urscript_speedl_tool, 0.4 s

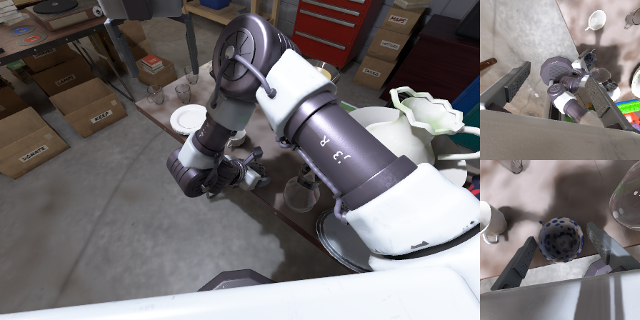R 50 559 355, 45 74 49, 74 0 -68, 94. L -143 207 365, 0 100 0, 100 0 10, 104. Camera 1343, 0 81 58, 100 0 0

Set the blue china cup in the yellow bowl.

speedl(in_tool([-0.001, 0.000, 0.003, 0.00, 0.00, 0.00]), a=5) # right
rq_move(121) # right
speedl(in_tool([-0.001, 0.000, 0.000, 0.00, 0.00, 0.00]), a=5) # left
rq_move(0) # left
